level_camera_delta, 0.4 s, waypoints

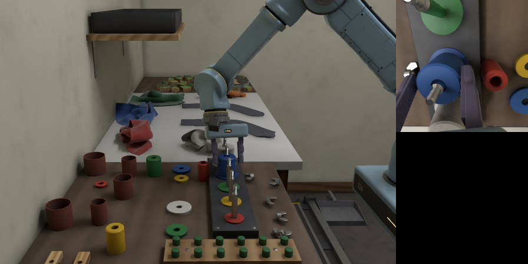R 50 380 918, 5 94 -34, -99 0 -13, 53. Base. Camera 444, 0 32 95, 100 0 0

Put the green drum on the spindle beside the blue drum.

R483439504500507501499
